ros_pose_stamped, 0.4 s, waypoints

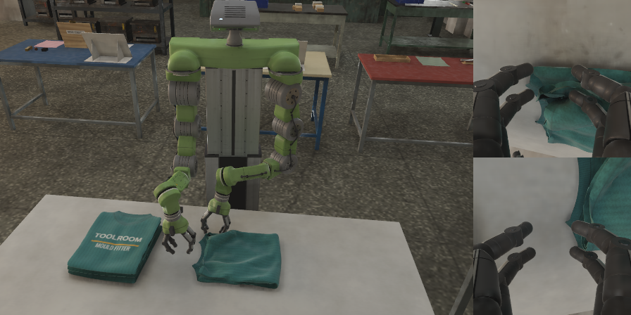R 447 -200 90, 2 14 -99, 12 98 15, 45, tips 18 -30 147, 18 31 146, -18 31 147, -18 -30 147. L 288 -84 36, 22 -22 -95, 17 97 -18, 44, tips 18 30 146, 18 -30 147, -18 -31 146, -18 31 146. Base. Camera 1562 -18 1160, -86 2 -51, 1 100 1
right_pose: {position: {x: 0.4473, y: -0.1999, z: 0.0902}, orientation: {x: 0.063, y: 0.995, z: 0.073, w: 0.008}}
right_gripper: {position: 0.0450}
right_thumb: {thumb_x: 0.0183, thumb_y: -0.0303, thumb_z: 0.1468}
right_index: {index_x: 0.0184, index_y: 0.0307, index_z: 0.1465}
right_middle: {middle_x: -0.0184, middle_y: 0.0306, middle_z: 0.1469}
right_ring: {ring_x: -0.0184, ring_y: -0.0303, ring_z: 0.1467}
left_pose: {position: {x: 0.2882, y: -0.0838, z: 0.0359}, orientation: {x: 0.072, y: 0.985, z: -0.103, w: 0.121}}
left_gripper: {position: 0.0440}
left_thumb: {thumb_x: 0.0181, thumb_y: 0.0299, thumb_z: 0.1463}
left_index: {index_x: 0.0184, index_y: -0.0301, index_z: 0.1467}
left_middle: {middle_x: -0.0184, middle_y: -0.0309, middle_z: 0.1463}
left_ring: {ring_x: -0.0184, ring_y: 0.0307, ring_z: 0.1463}
base: {forward: 0.0000, left: 0.0000, turn_left: 0.000}

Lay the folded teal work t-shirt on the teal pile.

right_pose: {position: {x: 0.4398, y: -0.2544, z: 0.1135}, orientation: {x: 0.063, y: 0.994, z: 0.091, w: 0.004}}
right_gripper: {position: 0.0448}
right_thumb: {thumb_x: 0.0183, thumb_y: -0.0308, thumb_z: 0.1474}
right_index: {index_x: 0.0184, index_y: 0.0311, index_z: 0.1463}
right_middle: {middle_x: -0.0184, middle_y: 0.0309, middle_z: 0.1471}
right_ring: {ring_x: -0.0184, ring_y: -0.0307, ring_z: 0.1467}
left_pose: {position: {x: 0.2871, y: -0.1431, z: 0.0510}, orientation: {x: 0.075, y: 0.984, z: -0.128, w: 0.094}}
left_gripper: {position: 0.0444}
left_thumb: {thumb_x: 0.0181, thumb_y: 0.0300, thumb_z: 0.1463}
left_index: {index_x: 0.0184, index_y: -0.0304, index_z: 0.1468}
left_middle: {middle_x: -0.0184, middle_y: -0.0308, middle_z: 0.1464}
left_ring: {ring_x: -0.0184, ring_y: 0.0310, ring_z: 0.1464}
base: {forward: 0.0000, left: -0.0001, turn_left: 0.000}
